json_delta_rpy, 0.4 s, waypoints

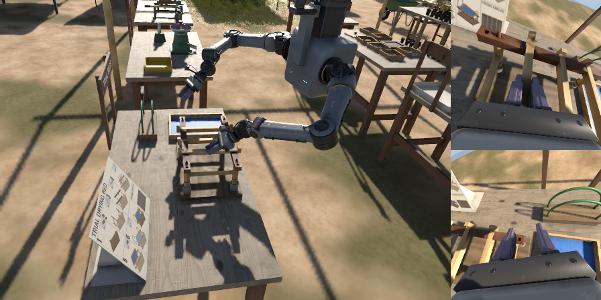R 614 -281 297, 72 6 -69, 6 -100 -3, 42. L 599 106 203, 73 -31 -61, -24 -95 19, 19. Base. Camera 1061 1250 1079, -35 -74 -58, -92 39 6

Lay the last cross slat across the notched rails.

{"right": {"position": {"x": 0.1, "y": 0.1, "z": 0.1}}, "left": {"position": {"x": -0.6, "y": 1.2, "z": -5.0}, "rotation": {"roll": 5.5, "pitch": -1.7, "yaw": -0.1}, "grip": 0.00}, "base": {"forward": 0.0, "left": 0.2, "turn_left": 0.0}}
